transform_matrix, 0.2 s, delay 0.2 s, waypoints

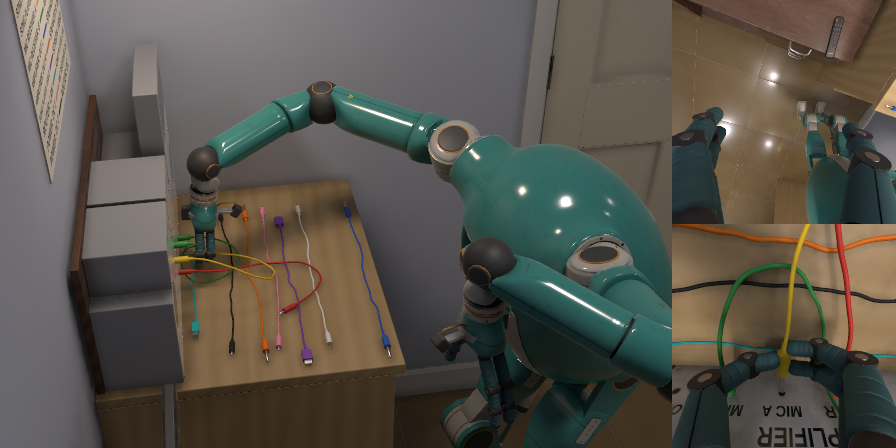R 571 -467 36, 11 -2 -99, 18 98 0, 5, tips 0 -12 129, 12 10 130, -12 11 131. L 366 311 261, 0 0 -100, 0 -100 0, 126, tips 0 75 145, 12 -74 147, -12 -74 147. Base. Camera 980 1171 1305, -33 -74 -58, -91 42 -1
right matrix: -0.978 0.175 0.112 0.571 0.174 0.984 -0.018 -0.467 -0.113 0.002 -0.994 0.036; gripper: 0.005; thumb: 0.000 -0.012 0.129; index: 0.012 0.010 0.130; middle: -0.012 0.011 0.131
left matrix: 1.000 0.002 0.002 0.366 0.002 -1.000 -0.001 0.311 0.002 0.001 -1.000 0.261; gripper: 0.126; thumb: 0.000 0.075 0.145; index: 0.012 -0.074 0.147; middle: -0.012 -0.074 0.147
base: 0.000 0.000 0.000

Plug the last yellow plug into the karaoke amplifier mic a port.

right matrix: -0.977 0.181 0.115 0.577 0.180 0.983 -0.024 -0.469 -0.118 -0.003 -0.993 0.036; gripper: 0.000; thumb: 0.000 0.005 0.118; index: 0.012 -0.004 0.122; middle: -0.012 -0.005 0.121
left matrix: 1.000 0.002 0.000 0.366 0.002 -1.000 -0.001 0.311 0.000 0.001 -1.000 0.262
base: 0.001 0.000 0.001
